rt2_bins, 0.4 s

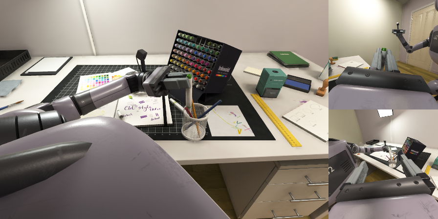R 421 -69 336, -17 98 -7, 98 17 8, 94. L 396 367 211, 36 -88 31, -89 -43 -18, 15. Camera 108 70 434, 45 64 -62, 81 -58 0

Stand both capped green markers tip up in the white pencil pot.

0 128 128 128 128 128 128 0 135 130 88 128 128 128 255
